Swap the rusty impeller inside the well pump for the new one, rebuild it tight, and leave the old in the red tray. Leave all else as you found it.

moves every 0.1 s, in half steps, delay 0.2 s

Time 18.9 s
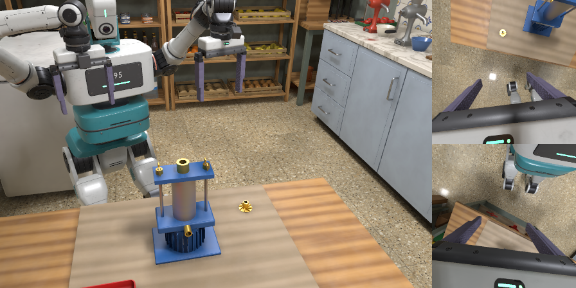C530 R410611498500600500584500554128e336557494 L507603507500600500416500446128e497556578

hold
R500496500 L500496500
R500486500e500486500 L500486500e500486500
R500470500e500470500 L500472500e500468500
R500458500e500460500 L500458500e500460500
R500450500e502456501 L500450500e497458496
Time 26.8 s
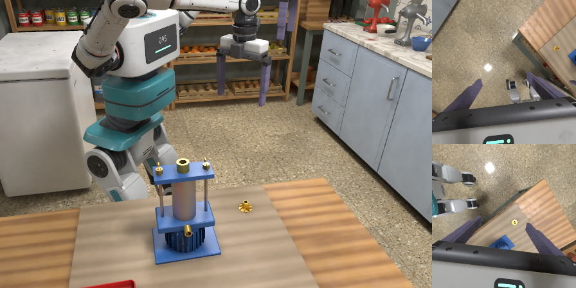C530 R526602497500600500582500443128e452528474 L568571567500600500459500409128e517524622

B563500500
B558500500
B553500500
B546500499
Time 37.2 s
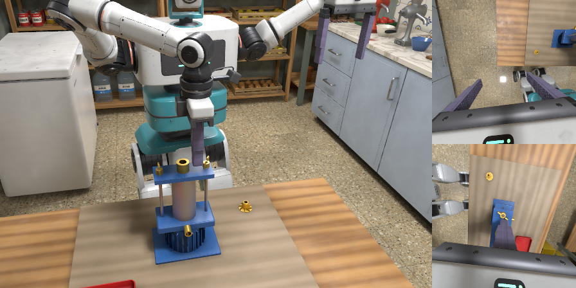C530 R494614429500600500522500402000e425533459 L589571497500600500407500464128e599535565

R542500523
R524500519
R507500508
hold
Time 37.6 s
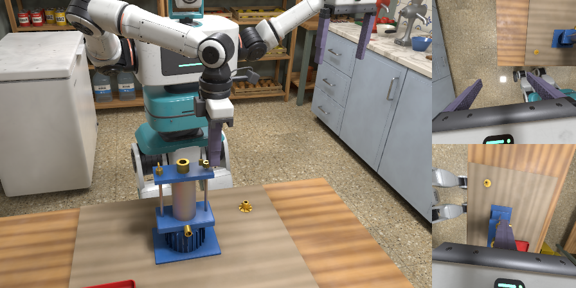C530 R504614431500600500522500402000e435535459 L589571497500600500407500464128e599535565

hold
R500484500
R496466498
R481450497e484478514
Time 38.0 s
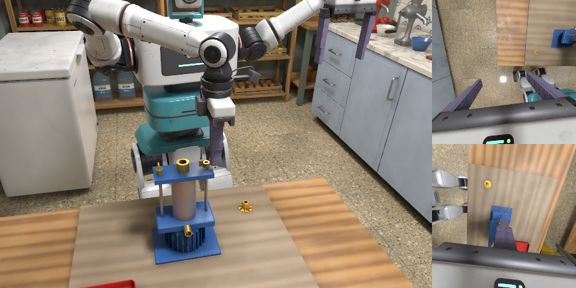C530 R504614431500600500522500402000e435534459 L589571497500600500407500464128e599535565

R462446496
R436458494
R420476491
R413494490
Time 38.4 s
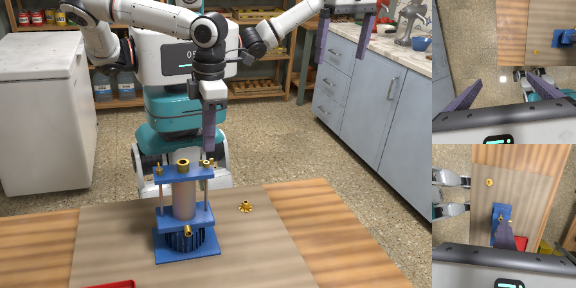C530 R498604430500600499522499402000e431530462 L589571497500600500407500464128e599535565

R417510492
R438538493e441524488
R464562495
R486562497
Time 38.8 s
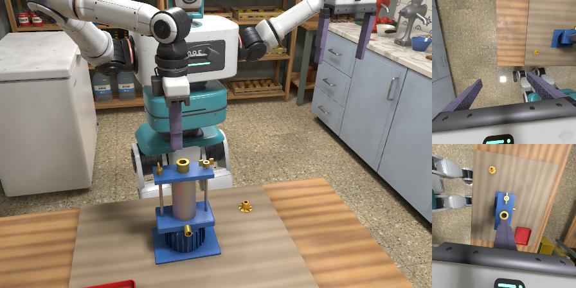C530 R480604429501600499522499402000e414529462 L589571497500600500407500464128e599535565

R494546504
R484524519
R468508528e460508504
R454498515e449518503
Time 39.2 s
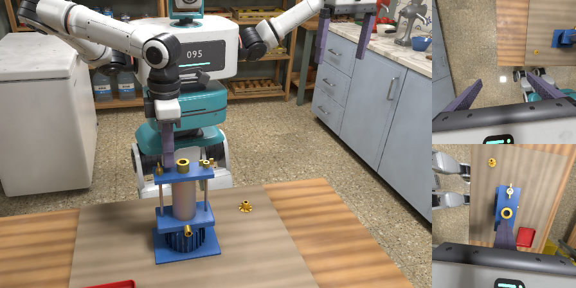C530 R476615429500600500522500402000e409535459 L589571497500600500407500464128e599535565

R452498494
R461500471
R481500454
R506500452
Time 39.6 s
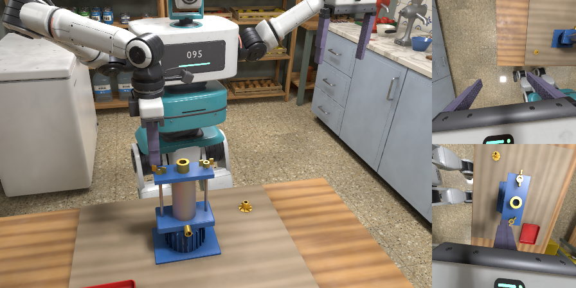C530 R467616431501600500522500402000e399538460 L589571497500600500407500464128e599535565

R528500458
R544500480
R550500503
R542498528
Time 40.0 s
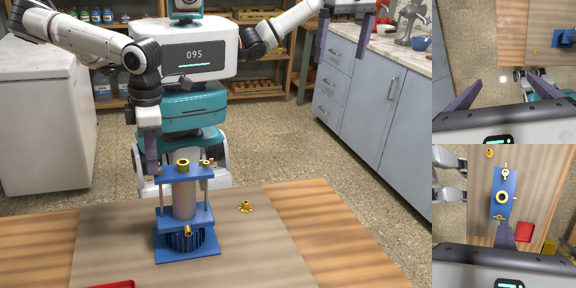C530 R469616421500600500522500402000e402540458 L589571497500600500407500464128e599535565

R523498543
R498498548e485484512
R476500544e467486517
R459500524
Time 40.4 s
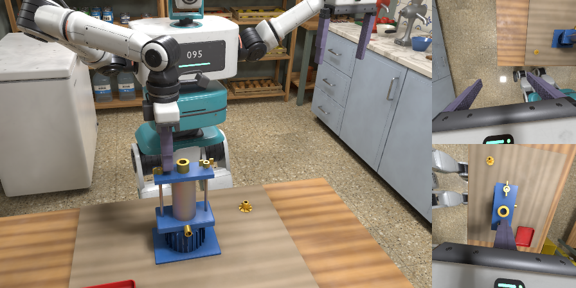C530 R476615428500600499522499402000e408539457 L589571497500600500407500464128e599535565

R450500502
R455500477
R472500459
R499500453
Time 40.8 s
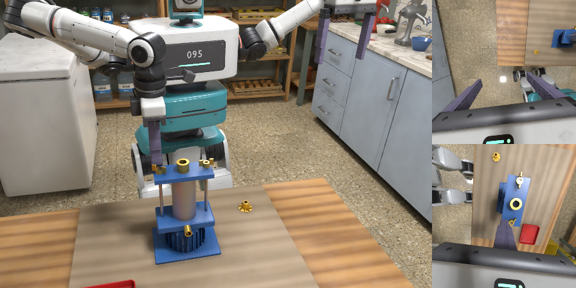C530 R467615431500600500522499402000e399538460 L589571497500600500407500464128e599535565

R522500453
R541500472
R551500497
R545498523
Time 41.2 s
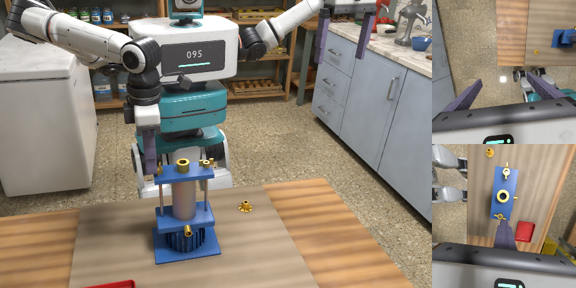C530 R468615422500600500522500402000e401540458 L589571497500600500407500464128e599535565

R529498539e512484506
R505498547e489482512
R482500549e470488514
R460500531
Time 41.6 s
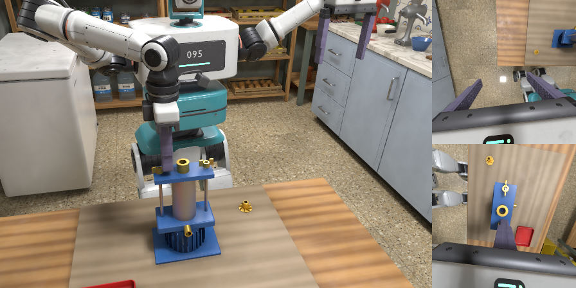C530 R476615427500600499522499402000e408538457 L589571497500600500407500464128e599535565

R450500506
R454500481
R468500461
R492500453
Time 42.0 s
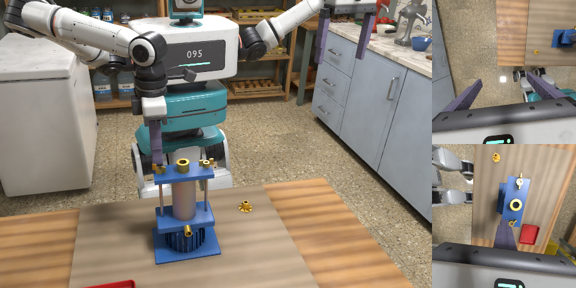C530 R468615432500600499522499402000e400537460 L589571497500600500407500464128e599535565

R515500452
R539500468
R549500491
R546498516e537488498
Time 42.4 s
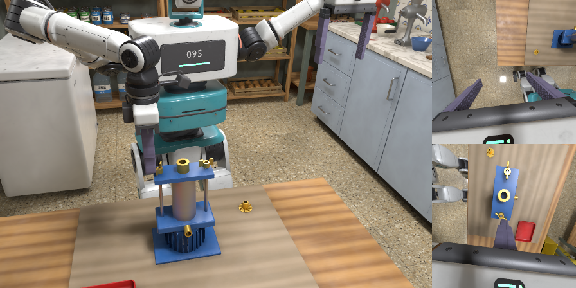C530 R468615422500600500522500402000e401540458 L589571497500600500407500464128e599535565

R536498536e521484506
R512500547e495486511
R487500547
R464500536
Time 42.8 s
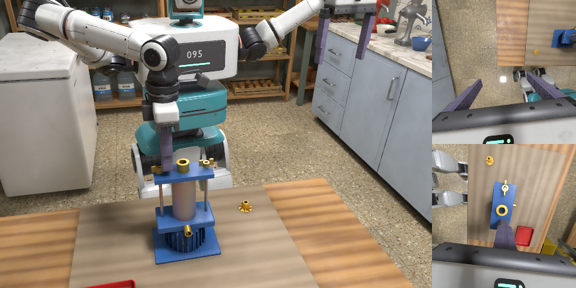C530 R476615426500600499522499402000e409538457 L589571497500600500407500464128e599535565

R453498514
R453500487
R463500466
R485500454
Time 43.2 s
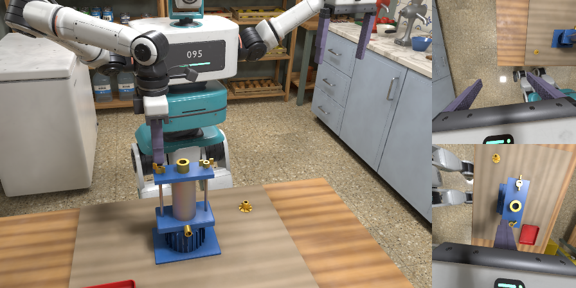C530 R469615432500600499522499402000e401537460 L589571497500600500407500464128e599535565

R509500451
R534500463
R548500484e550494490
R546498510e542488497
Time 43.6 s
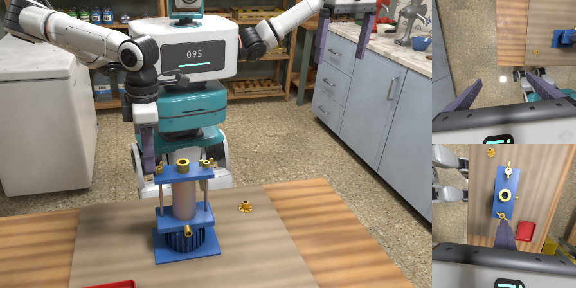C530 R467615422500600500522500402000e400540459 L589571497500600500407500464128e599535565

R538498531
R518500545
R494500548
R470500541
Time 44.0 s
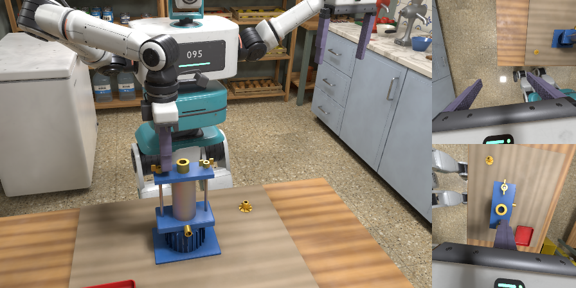C530 R476614425500600500522500402000e408538457 L589571497500600500407500464128e599535565

R455498522
R452500494
R457500474
R475500478
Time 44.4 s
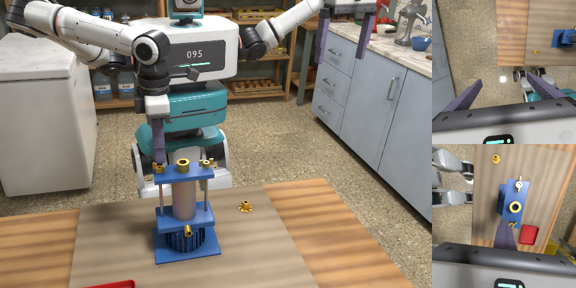C530 R469614432500600499522499402000e401537460 L589571497500600500407500464128e599535565

hold
hold
hold
hold
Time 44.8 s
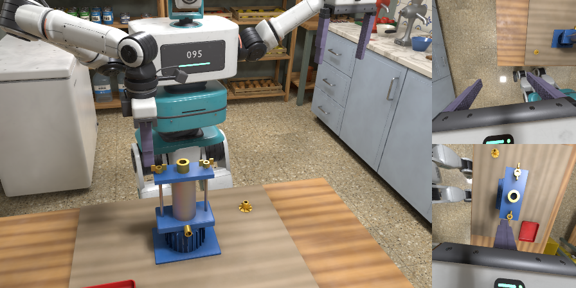C530 R465614429500600500522500402000e397539460 L589571497500600500407500464128e599535565

hold
R500480500e504488506
R503460499500500500540e506480510
R513450502500500500540
R525450504500500500540
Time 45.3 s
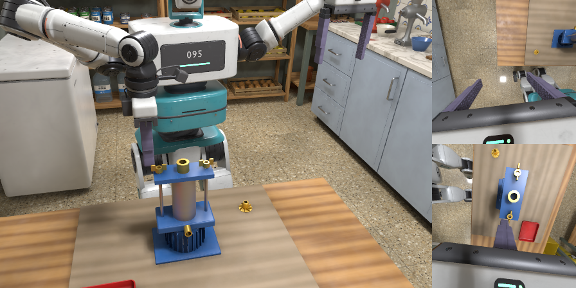C530 R465613429500600500522500402000e397538461 L589571497500600500407500464128e599535565

R544462506500500500533
R558480509
R565490508
R565490508
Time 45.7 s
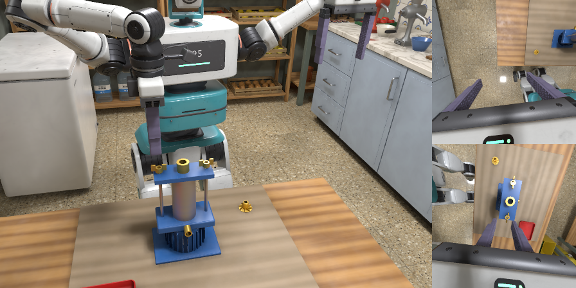C530 R471603430500600500522500402043e402534462 L589571497500600500407500464128e599535565

R565492508e563488500
R565494508
R563506507
R557522507
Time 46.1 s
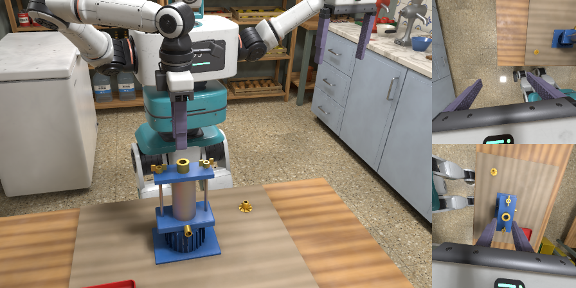C530 R485600431500600500522500402043e416532460 L589571497500600500407500464128e599535565

R540540505
R523554503
R508556502
R502548501
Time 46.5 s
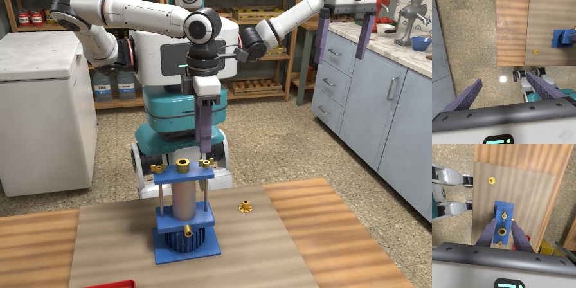C530 R497605433500600500522500402043e427533459 L589571497500600500407500464128e599535565

R500536500
R498524499
R500512500
hold
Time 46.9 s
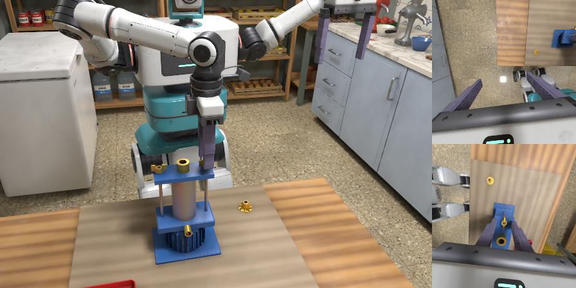C530 R498615433500600500522500402043e427537456 L589571497500600500407500464128e599535565

hold
R500500500500500500460
R500500500500500500460
R500500500500500500460
R500498500500500500460
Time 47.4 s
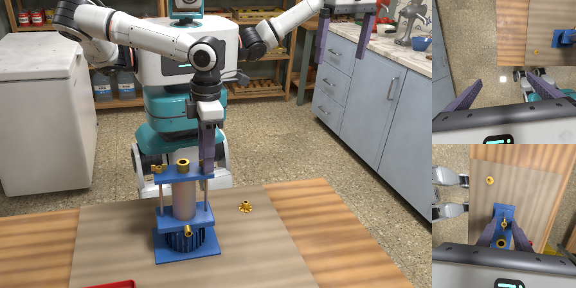C530 R498617433500600500522500402043e427538456 L589571497500600500407500464128e599535565

hold
hold
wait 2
R500496500500486500500
R500492500500470500500e500500500
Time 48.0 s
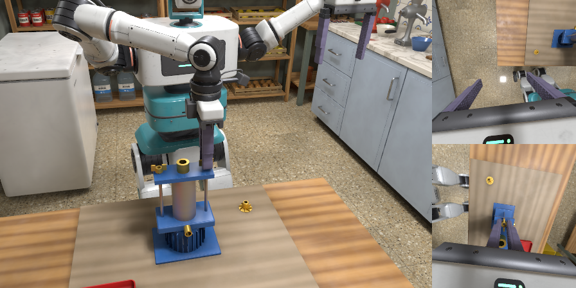C530 R498617433500600500522500402016e427538456 L589571497500600500407500464128e599535565

R498492499500464500500
R500490500500466500500
R500482500500478500500
R498470504
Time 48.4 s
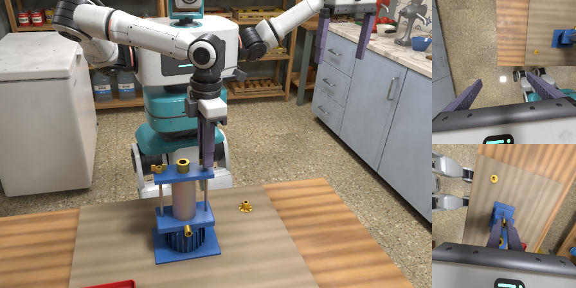C530 R498616433500600500539500408016e427538456 L589571497500600500407500464128e599535565

R492458525500504500500
R487454547500510500500
R483488565501510503500e477470520
R480532571502508501500e478482512
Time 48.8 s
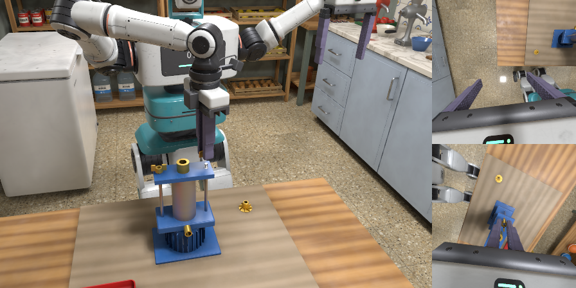C530 R498609435501600500547500412016e425536457 L589571497500600500407500464128e599535565

R483566556502510501500
R489584539502510501500
R492594529502510501500
R494594530501510498500
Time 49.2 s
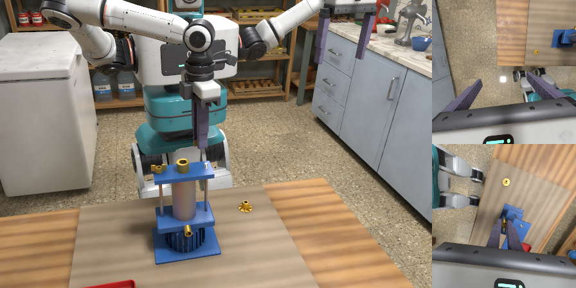C530 R494614449500600500540500408016e421532460 L589571497500600500407500464128e599535565

R491592531501508498500e514518489
R492592529500508500500
R492592529500508500500
R492592529500510500500
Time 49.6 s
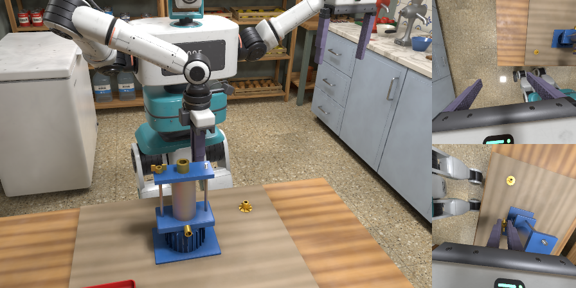C530 R492635456500600501533501406016e423537456 L589571497500600500407500464128e599535565

R492590529498510499500
R493590528498510499500e525552477
R494590521500508500500e513578466
R495586513501506498500e505586469
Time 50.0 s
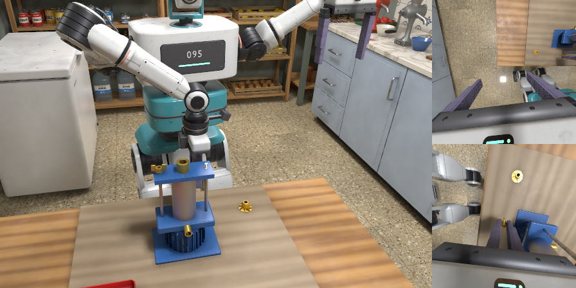C530 R490655462499600500526500404016e431543453 L589571497500600500407500464128e599535565

R497570505e500572478
R499548502e504548488
R501524498
hold
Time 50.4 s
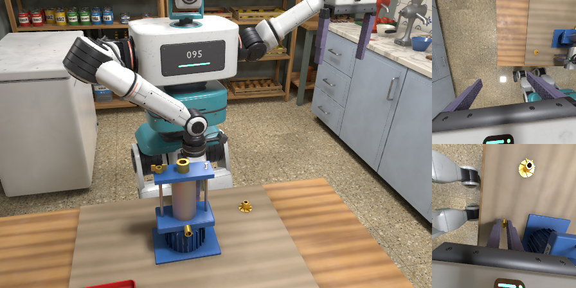C530 R489674466500600500522500402016e433560447 L589571497500600500407500464128e599535565

R500500500
hold
R499500502500500500511
hold
R500500500
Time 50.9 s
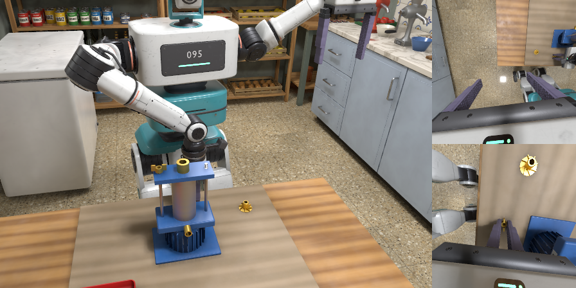C530 R489677466500600500522500402016e433563446 L589571497500600500407500464128e599535565

hold
hold
hold
R500496500
R500476500
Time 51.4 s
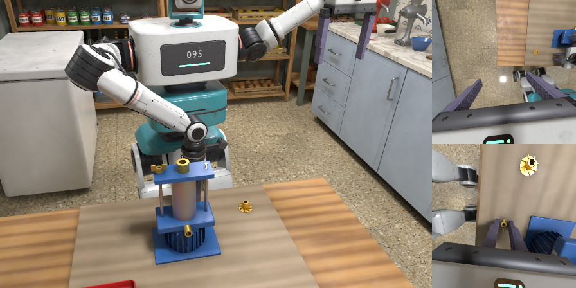C530 R489677466500600500522500402027e433563446 L589571497500600500407500464128e599535565

R498452499500500500516
R497426492
R494408486
R488402476
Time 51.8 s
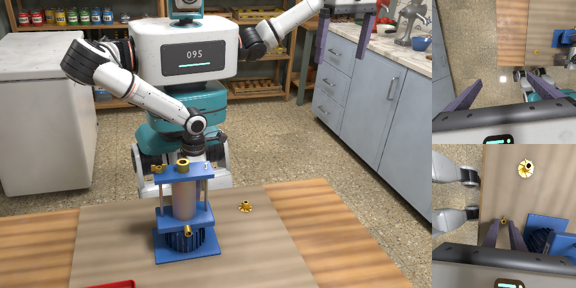C530 R489669465500600500522500402027e431559447 L589571497500600500407500464128e599535565

R485402468
R484402465e450456519
R483402462
R483402462
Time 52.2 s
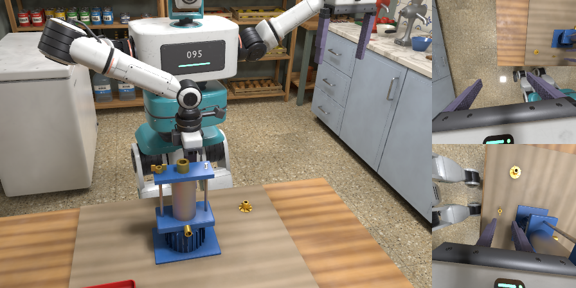C530 R486648460501600500522500402043e420549450 L589571497500600500407500464128e599535565

R482402464
R483402462
R483404462e478472520
R481406461e485472521
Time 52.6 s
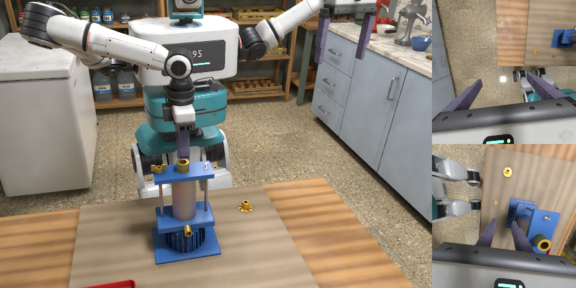C530 R483626451501600500522500402043e410542455 L589571497500600500407500464128e599535565

R480412456
R470440435
R463476418
R465522424
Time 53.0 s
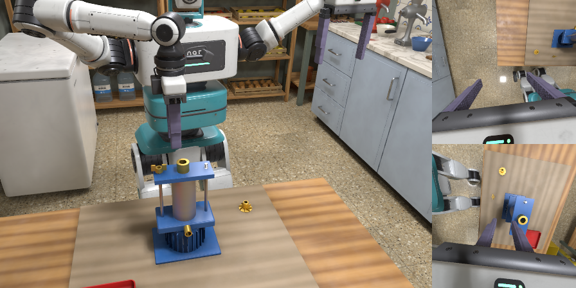C530 R478606442501600500522500402043e405537459 L589571497500600500407500464128e599535565

R473554442499502502500
R485554468
R496540489
R501528498
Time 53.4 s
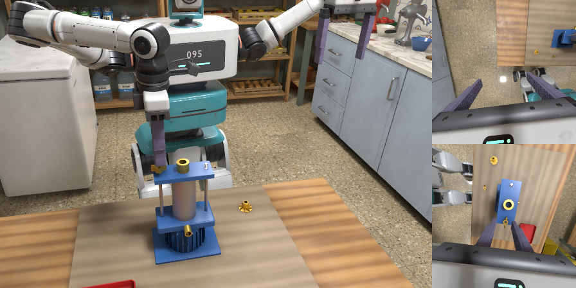C530 R471611427500600501521501402043e402542457 L589571497500600500407500464128e599535565

R500520500e500500500
hold
hold
hold
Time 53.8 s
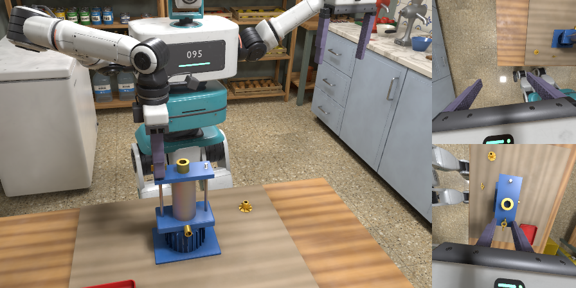C530 R471617427500600500521500402043e402544456 L589571497500600500407500464128e599535565

R500500500500500500460
R500500500500500500460
R500500500500500500460
R500500500500500500470
hold
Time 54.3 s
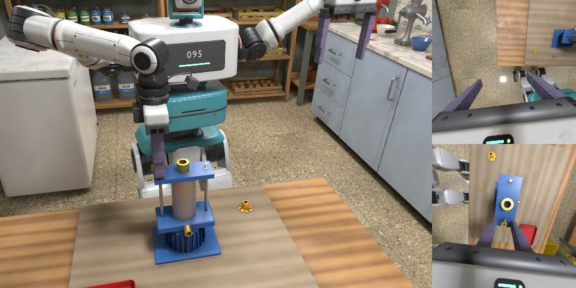C530 R471617427500600500521500402030e402544456 L589571497500600500407500464128e599535565

hold
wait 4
R500496500500484500500
R500492500500468500500
R500492500500464500500
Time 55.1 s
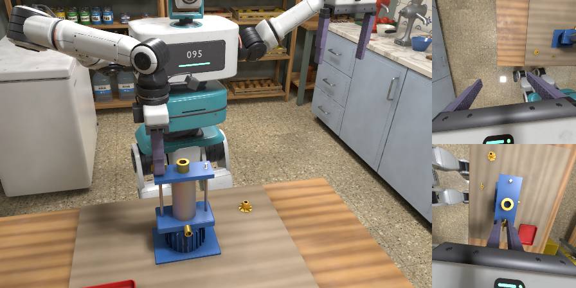C530 R471617427500600500523500403016e402544456 L589571497500600500407500464128e599535565

R500490500500466500500
R500482500500478500500
R500470504500494500500
R503458526500504500500
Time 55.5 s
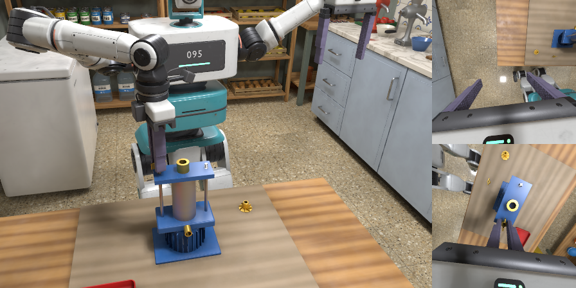C530 R471615427500600500547500412016e401545455 L589571497500600500407500464128e599535565

R503454551500508500500
R505486570500510500500e489476517
R504528576502510501500
R503564560502510501500
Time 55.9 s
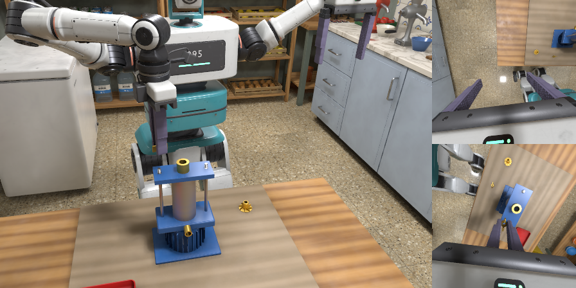C530 R472606434501600499544499410016e400541458 L589571497500600500407500464128e599535565

R503586542502510501500
R503594535503510499500
R502594532501508498500e507522486
R502594532498508499500
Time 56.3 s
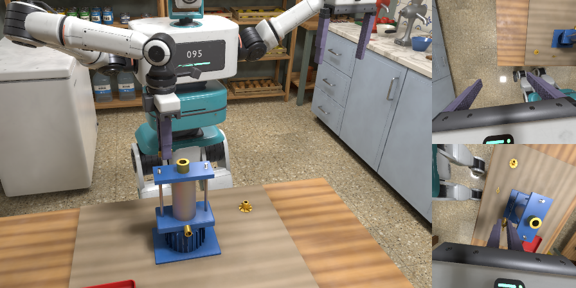C530 R472621447499600500537501407016e399542457 L589571497500600500407500464128e599535565

R502592532500508500500
R502592532501508498500
R503592533501510498500
R502592532500510500500e532530480
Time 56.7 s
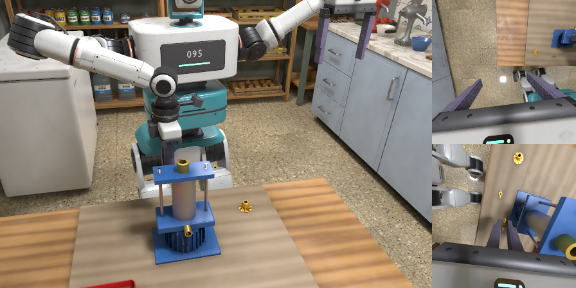C530 R473642454499600500531500405016e402548453 L589571497500600500407500464128e599535565

R503590530500510500500e539530481
R502590523500508500500e529554479
R501586516498506499500e515570479
R499570506e507558486
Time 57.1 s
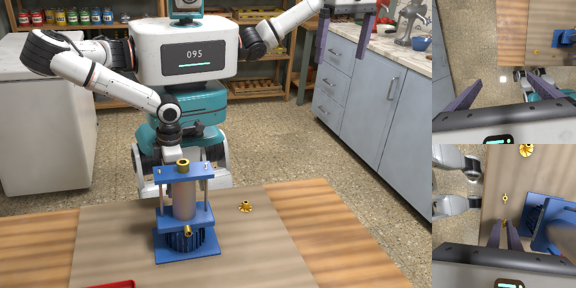C530 R473663461499600500524501403016e410555449 L589571497500600500407500464128e599535565

R500548500e502544492
R500526500
hold
hold
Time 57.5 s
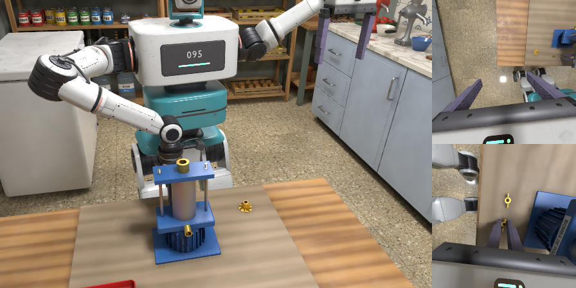C530 R473677462500600500522500402016e412568445 L589571497500600500407500464128e599535565

hold
R501502498500500500511
hold
hold
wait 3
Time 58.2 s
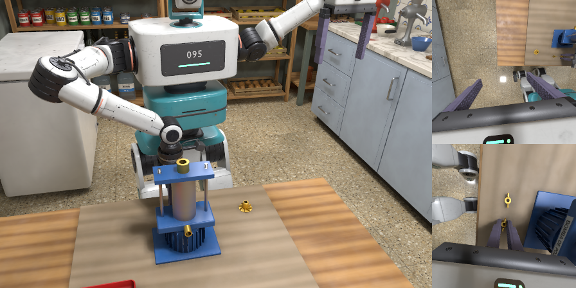C530 R473677462500600500522500402024e412569445 L589571497500600500407500464128e599535565

R499484502
R500460500
R502434496500500500521
R502414492
